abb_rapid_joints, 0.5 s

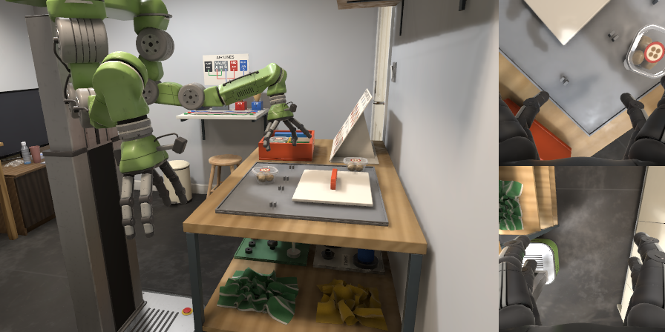R joints 45 -21 97 35 55 -130 92, 417 -487 139, 18 0 -98, 3 -100 0, 126, tips 18 -74 147, 18 74 147, -18 74 147, -18 -74 147. L joints 10 -16 86 39 54 -123 81, 548 232 111, 19 -17 -97, -69 -72 -1, 126, tips 19 98 131, 18 -104 128, -18 -54 147, -18 64 147. Torso joints 741. Base. Camera 747 -1057 412, -24 93 -28, 97 25 -3
T_ROB_R: MoveAbsJ [44.9,-20.7,96.5,34.9,54.6,-130.1,92.4], vmax, fine, tool0;
T_ROB_R: g_MoveTo 126.1;
T_ROB_R: Set_thumb [18.4,-73.8,146.7];
T_ROB_R: Set_index [18.4,73.7,146.7];
T_ROB_R: Set_middle [-18.4,73.7,146.7];
T_ROB_R: Set_ring [-18.4,-73.7,146.7];
T_ROB_L: MoveAbsJ [10.5,-16.0,86.1,38.6,54.4,-123.1,81.2], vmax, fine, tool0;
T_ROB_L: g_MoveTo 126.1;
T_ROB_L: Set_thumb [18.6,98.1,131.0];
T_ROB_L: Set_index [18.4,-103.6,127.9];
T_ROB_L: Set_middle [-18.4,-54.1,146.6];
T_ROB_L: Set_ring [-18.4,64.1,146.5];
Set_torso [740.6];
Set_base [0.0,0.0,0.0];

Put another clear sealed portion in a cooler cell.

T_ROB_R: MoveAbsJ [44.8,-20.5,96.6,35.0,55.0,-130.6,92.9], vmax, fine, tool0;
T_ROB_L: MoveAbsJ [-11.2,-28.5,86.0,53.6,41.7,-118.6,123.3], vmax, fine, tool0;
T_ROB_L: Set_thumb [18.6,97.7,130.9];
T_ROB_L: Set_index [18.4,-103.1,128.2];
T_ROB_L: Set_middle [-18.4,-54.5,146.1];
T_ROB_L: Set_ring [-18.4,64.2,146.4];
Set_torso [738.0];
Set_base [0.1,0.0,0.0];
